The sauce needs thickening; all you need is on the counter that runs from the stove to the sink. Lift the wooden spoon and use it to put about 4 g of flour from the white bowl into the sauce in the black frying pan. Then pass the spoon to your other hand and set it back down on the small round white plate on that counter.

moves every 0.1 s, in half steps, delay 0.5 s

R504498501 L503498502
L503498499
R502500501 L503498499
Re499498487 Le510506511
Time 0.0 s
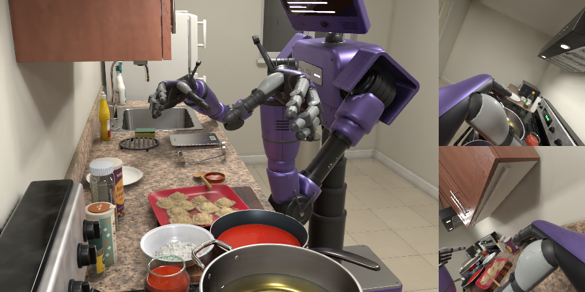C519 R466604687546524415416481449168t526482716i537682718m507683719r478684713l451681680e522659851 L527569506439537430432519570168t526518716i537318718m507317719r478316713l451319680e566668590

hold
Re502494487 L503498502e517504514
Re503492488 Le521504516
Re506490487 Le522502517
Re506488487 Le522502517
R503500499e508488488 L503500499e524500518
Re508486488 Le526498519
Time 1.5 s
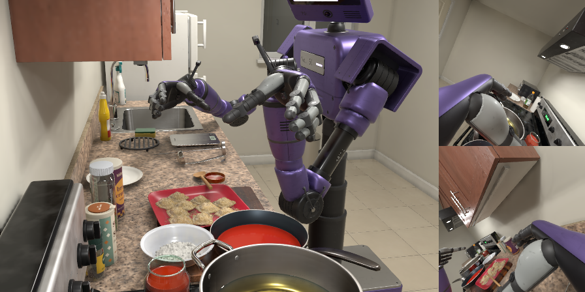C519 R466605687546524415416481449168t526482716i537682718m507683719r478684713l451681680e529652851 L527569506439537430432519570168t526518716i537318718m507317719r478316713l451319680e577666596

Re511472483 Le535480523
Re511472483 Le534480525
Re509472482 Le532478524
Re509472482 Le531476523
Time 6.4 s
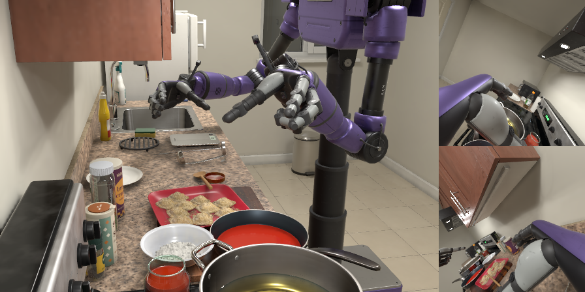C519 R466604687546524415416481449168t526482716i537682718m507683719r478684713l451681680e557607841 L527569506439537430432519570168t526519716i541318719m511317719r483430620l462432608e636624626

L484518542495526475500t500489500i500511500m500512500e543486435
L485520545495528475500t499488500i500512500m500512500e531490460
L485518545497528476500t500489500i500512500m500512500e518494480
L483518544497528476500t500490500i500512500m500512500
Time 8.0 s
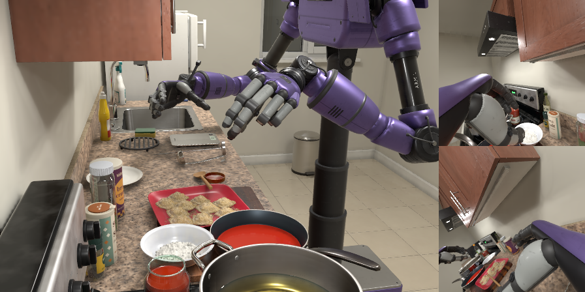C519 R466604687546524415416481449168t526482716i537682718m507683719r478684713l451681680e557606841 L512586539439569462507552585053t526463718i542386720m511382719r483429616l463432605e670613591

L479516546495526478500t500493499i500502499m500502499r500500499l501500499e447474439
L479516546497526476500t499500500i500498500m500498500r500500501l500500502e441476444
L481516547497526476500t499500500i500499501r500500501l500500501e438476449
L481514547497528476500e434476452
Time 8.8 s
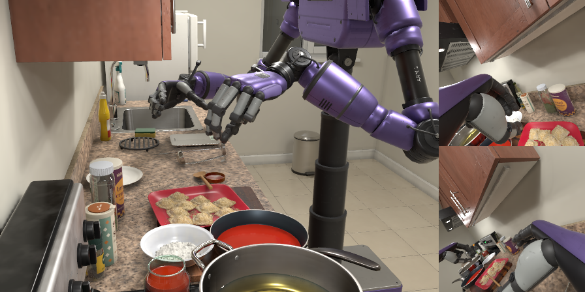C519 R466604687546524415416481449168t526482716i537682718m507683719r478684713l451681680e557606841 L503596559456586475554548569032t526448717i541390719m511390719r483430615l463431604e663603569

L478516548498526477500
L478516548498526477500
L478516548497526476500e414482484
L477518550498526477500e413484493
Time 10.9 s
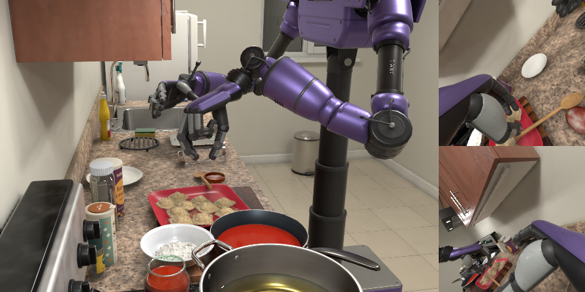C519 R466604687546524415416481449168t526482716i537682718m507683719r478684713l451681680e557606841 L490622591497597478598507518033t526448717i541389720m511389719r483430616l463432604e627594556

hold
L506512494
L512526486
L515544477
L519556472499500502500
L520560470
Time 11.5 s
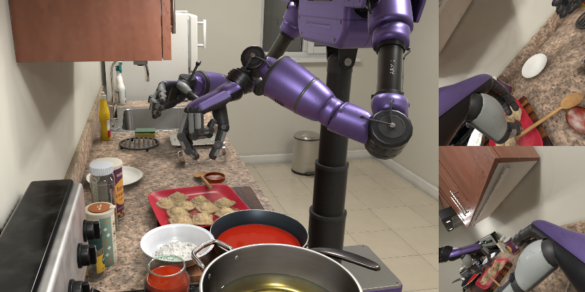C519 R466604687546524415416481449168t526482716i537682718m507683719r478684713l451681680e557606841 L490622591497597478598507518033t526448717i541389720m511389719r483430616l463432604e627594555

L519556474
L513546480
L508536488e498502503
L503526492e487504506
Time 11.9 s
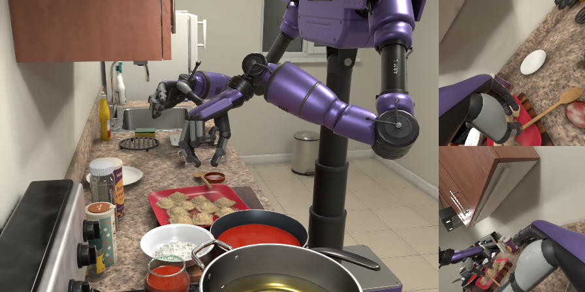C519 R466604687546524415416481449168t526481716i537682718m507683719r478684713l451681680e557606841 L492629588498597477598506518033t526448717i541389720m511389719r483430616l463432604e632594555

L502516497
L504506498
hold
L503498499
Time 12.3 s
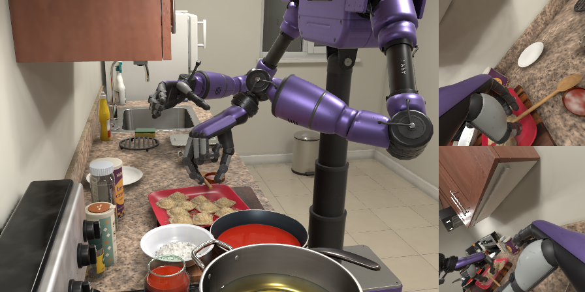C519 R466604687546524415416481449168t526481716i537682718m507683719r478684713l451681680e557606841 L495641582497597477598507518033t526448717i541389720m511389719r483430616l463432604e641593553

hold
Lt500497500i500505500m500503500
L503500502t500496500m500504500
L503500502499502502500t500496500i500506499m500504500
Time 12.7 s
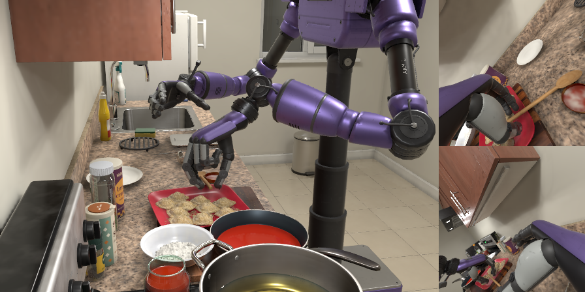C519 R466604687546524415416481449168t526481716i537682718m507683719r478684713l451681680e557606841 L495644582497597477598507518033t526448717i541389720m511389719r483430616l463432604e643593553

Lt500496500i500506499m500504500
Lt500497500i500505500m500504500
Lt500497500m500504500
Lt500497500i500504500m500504500
Lt500496500i500505500m500504500
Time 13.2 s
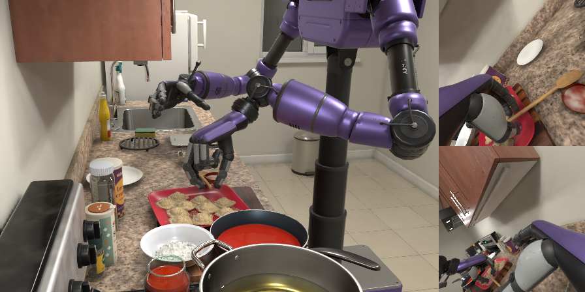C519 R466604687546524415416481449168t526482716i537682718m507683719r478684713l451681680e557606841 L495644582497597477598507518027t526445717i541393720m511391719r483430616l463432604e643593553

Lt500496500i500505500m500504500
Lt500501500i500499500m500504500
Lm500504500
L502494501m500505500
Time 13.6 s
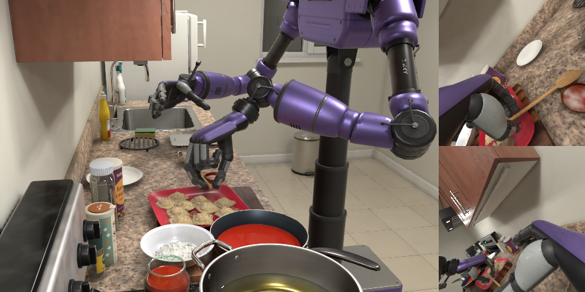C519 R466604687546524415416481449168t526482716i537682718m507683719r478684713l451681680e557606841 L495644582496597477598508517017t526441717i541399719m511396719r483430616l463432604e643593553

L502486501t500495499i500503499m500501499r500500499
L503470499t501485496i499507498m500503498r500499496l501499496
L503456499t502477493i498511497m500506496r500500495
L502440501t502477493i498511497m499509496r500500495l501499496
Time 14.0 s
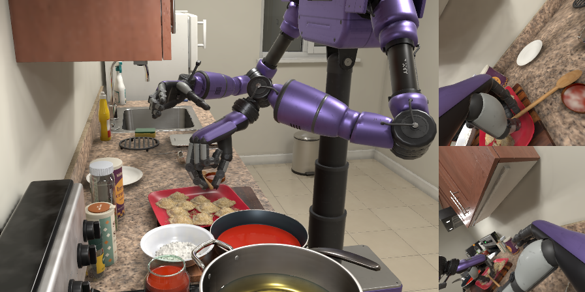C519 R466604687546524415416481449168t526482716i537682718m507683719r478684713l451681680e557606841 L495644582496597477598508517011t526439718i542402720m511401719r483430616l463432604e643593553

L504436501i498511496m499510495r500500495l501499496
L503444499i498511496r500499495l501499496
L501460498t501486495m500507497r500499495l501499496
L503480499i498507498r499499495l500499496
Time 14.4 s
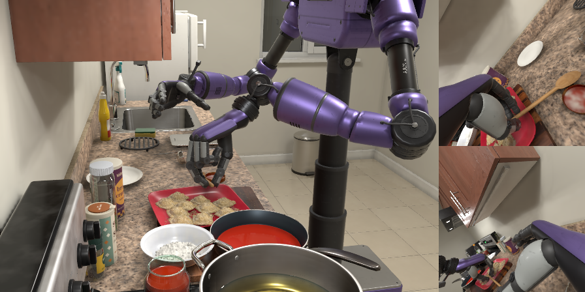C519 R466604687546524415416481449168t526481716i537682718m507683719r478684713l451681680e557606841 L495641582496597477598508517009t526438717i542403719m511403719r483429614l463431603e643592552

Lt499508504i501498502m501497504r499501509l500502508
Lt499506504i501500502m500499504l500503510
Lt499503503m500500502r500500509
Lt500505501i500493500m500493500
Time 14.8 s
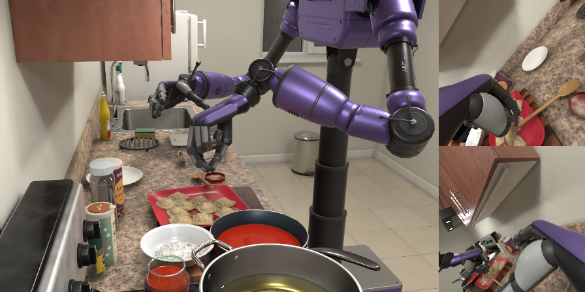C519 R466604687546524415416481449168t526481716i537682718m507683719r478684713l451681680e557606841 L495629582495597477598509517000t527425714i541409717m510409716r483429608l463430597e639590550

L503502499501500503500t500513500i499485501m500484500
L504506501499500504500t500516500i500483500m500482500
L510510499498498506500t500511500m500489500
L512514500497498508500
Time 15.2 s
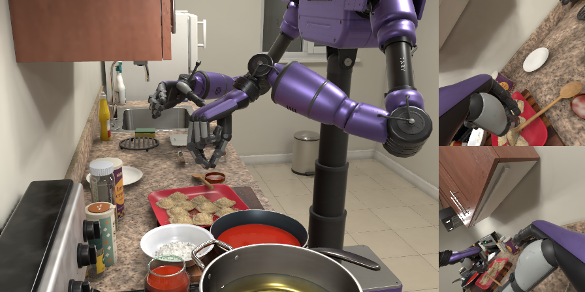C519 R466604687546524415416481449168t526482716i537682718m507683719r478684713l451681680e557606841 L495627582496597477598508517000t526430717i542407719m511408719r482430613l462431602e638590550

L512518500496498509500
L512520500496500509500
L512520500497500508500
L512518500497498508500
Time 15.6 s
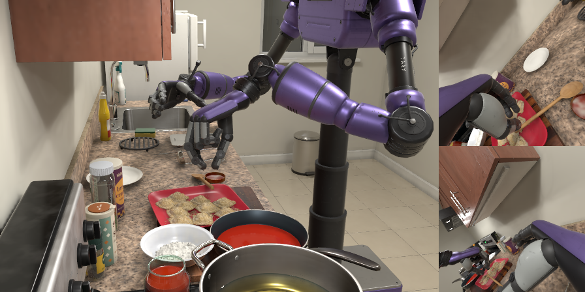C519 R466604687546524415416481449168t526482716i537682718m507683719r478684713l451681680e557606841 L495627582495597477598509517022t526442718i541394720m511393719r483430616l462432604e639590550

L509512501498498506500
L509510501499500504500
L504510498
L502518494
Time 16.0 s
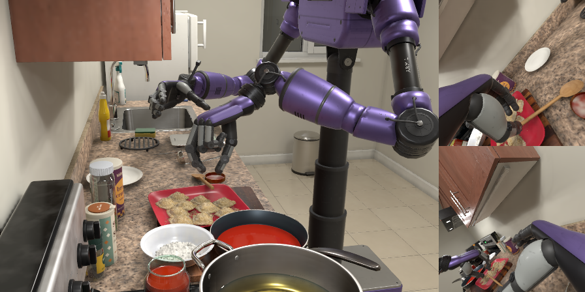C519 R466604687546524415416481449168t526482716i537682718m507683719r478684713l451681680e557606841 L496631582489596474597516518031t526447718i542390720m511389719r483430616l462432604e646591551

L497524493e480506506
L498530492e481508507
L498530492499500502500e483510508
L500524493
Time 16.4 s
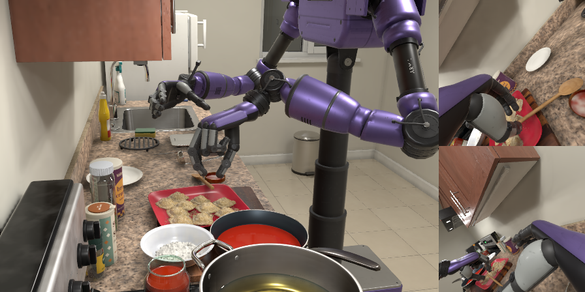C519 R466604687546524415416481449168t526482716i537682718m507683719r478684713l451681680e557606841 L497634582485595473596521518031t526447718i542390720m511389719r483430616l462432604e651592552

L500514493
L501508496
L503504499
hold
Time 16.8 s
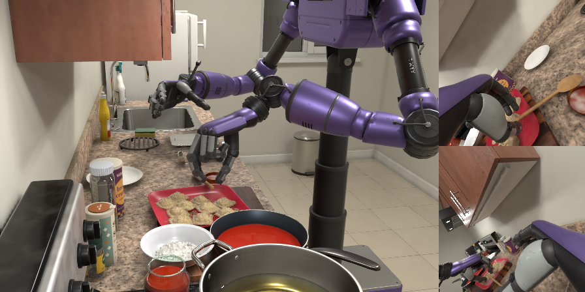C519 R466604687546524415416481449168t526482716i537682718m507683719r478684713l451681680e557606841 L496639580485595473596520518031t526447718i542390720m511389719r483430616l462432604e652592553

hold
hold
Lt500493500i500505500m500505500
hold
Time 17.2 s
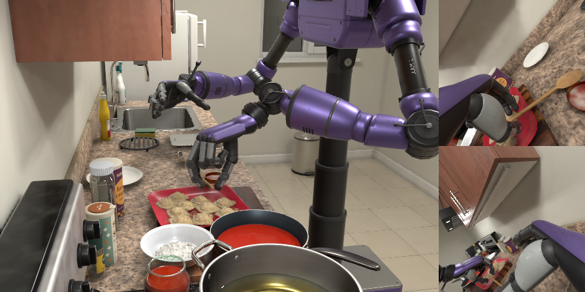C519 R466604687546524415416481449168t526482716i537682718m507683719r478684713l451681680e557606841 L496643579485595473596521518031t526447718i542390720m511389719r483430616l462432604e653593553

Lt500493500i500506500m500505500
Lt500494500i500506500m500505500
Lt500495500i500506500m500505500
Lt500495500i500506500m500505500
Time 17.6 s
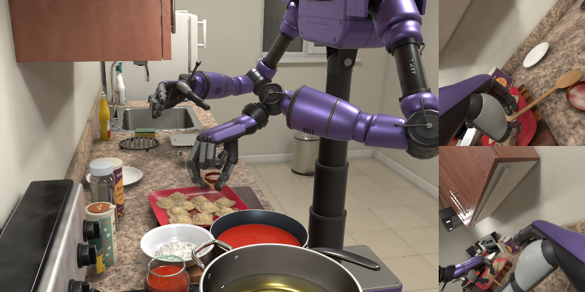C519 R466604687546524415416481449168t526482716i537682718m507683719r478684713l451681680e557606841 L496644579484595473596521518031t526447718i542390720m511389719r483430616l462432604e654593553

Lt500498500i500503500m500505500
Lt500500499i499501499m500505500
Lt500493498i499504499m500502499r500500499l501500499
Lt501483495i498508497m500504497r500499495l501499496
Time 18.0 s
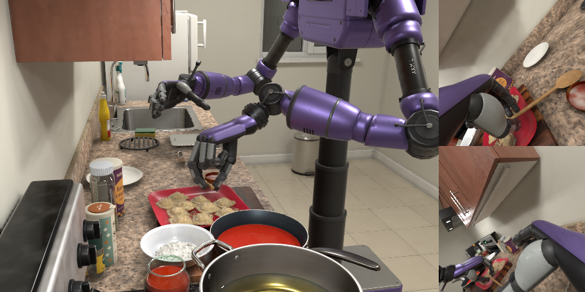C519 R466604687546524415416481449168t526482716i537682718m507683719r478684713l451681680e557606841 L496644579484595473596521518014t526437718i542398720m511397719r483430616l462432604e654593553

Lt502475492i498512496m499507495r500500495l501499495
Lt502475491i498513495m499510495r500500495l501499496
Lr500500495l501499496
Lr500499495l501499496
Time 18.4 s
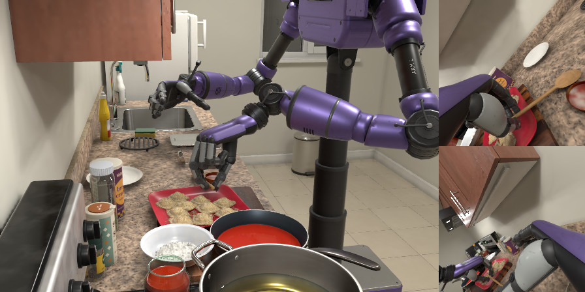C519 R466604687546524415416481449168t526482716i537682718m507683719r478684713l451681680e557606841 L496643579484595473596521518010t526437718i542401720m511402720r483430616l462432604e654593553

Li497512496r500499495l501499496
Lr500499495l500499496
Lr499499495l500499496
hold
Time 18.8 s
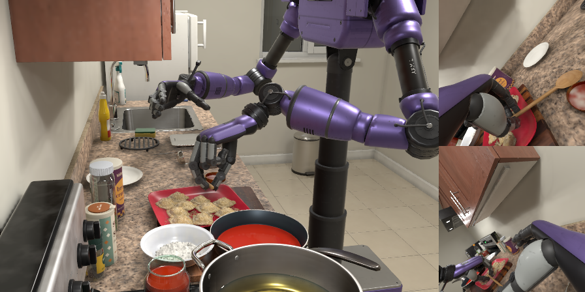C519 R466604687546524415416481449168t526482716i537682718m507683719r478684713l451681680e557606841 L496644579484595473596521518006t526434718i542402719m511401719r483429610l463430599e654593553

Lr499498496l500499497
hold
hold
L503492499r500497498l500499499
